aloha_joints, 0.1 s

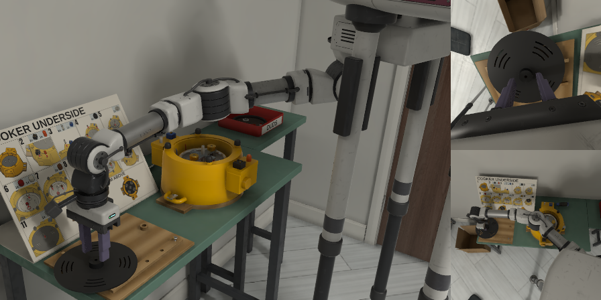R joints -55 83 -91 50 -95 84 -1, 359 670 815, -1 2 -100, 96 27 0, 42. Torso joints 634. Base. Camera -462 1044 1447, 68 -61 -41, -65 -76 4
[-0.952, 1.454, -1.583, 0.873, -1.651, 1.470, -0.020, 0.38, 0.634, 0.000, 0.000, 0.000]

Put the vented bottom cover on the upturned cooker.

[-0.961, 1.432, -1.593, 0.851, -1.659, 1.447, -0.031, 0.38, 0.634, 0.000, 0.000, 0.000]
